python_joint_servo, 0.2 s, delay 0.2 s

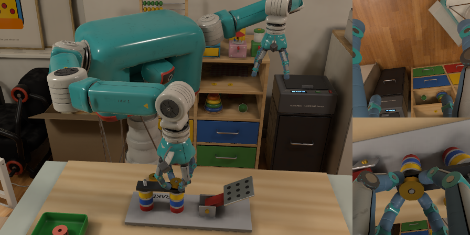R joints 96 40 -71 58 94 -96 -140, 608 -205 106, 0 0 -100, -100 4 0, 28, tips 0 -21 123, 21 0 123, 0 21 123, -20 0 124. L joints 94 92 -61 126 -64 98 -31, 353 322 182, 0 0 -100, 0 -100 0, 126, tips 0 73 123, 73 0 123, 0 -73 123, -73 0 123. Torso joints 296. Camera 1215 -562 684, -75 44 -50, 52 86 -2
right.servo_j([1.676, 0.702, -1.242, 1.007, 1.638, -1.681, -2.447])
right.gripper.move(0.028)
right.move_thumb(0.000, -0.021, 0.123)
right.move_index(0.021, 0.000, 0.123)
right.move_middle(0.000, 0.021, 0.123)
right.move_ring(-0.020, 0.000, 0.124)
left.servo_j([1.639, 1.598, -1.070, 2.193, -1.121, 1.702, -0.549])
left.gripper.move(0.126)
left.move_thumb(0.000, 0.073, 0.123)
left.move_index(0.073, 0.000, 0.123)
left.move_middle(0.000, -0.073, 0.123)
left.move_ring(-0.073, 0.000, 0.123)
torso.move(0.296)

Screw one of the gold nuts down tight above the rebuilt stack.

right.servo_j([1.683, 0.704, -1.261, 1.007, 1.653, -1.673, -2.487])
right.gripper.move(0.010)
right.move_thumb(0.000, -0.014, 0.121)
right.move_index(0.012, 0.000, 0.119)
right.move_middle(0.000, 0.010, 0.119)
right.move_ring(-0.007, 0.000, 0.119)
left.servo_j([1.621, 1.595, -1.051, 2.194, -1.124, 1.707, -0.546])
